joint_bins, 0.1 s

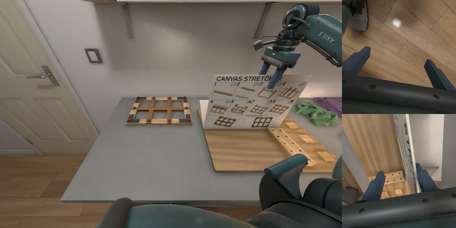R joints 126 75 -105 72 -87 111 -73, 414 -558 1132, 0 -1 -100, 94 -34 0, 60. L joints -15 31 -54 41 -146 8 -154, 21 369 402, 1 -1 -100, -1 100 -1, 110. Torso joints 402. Base. Head -20 39. Camera 110 -29 1341, 73 -27 -63, -34 -94 0

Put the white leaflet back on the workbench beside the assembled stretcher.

128 128 128 128 128 128 128 45 128 128 128 128 128 128 128 255 128 128 128 128 128 128
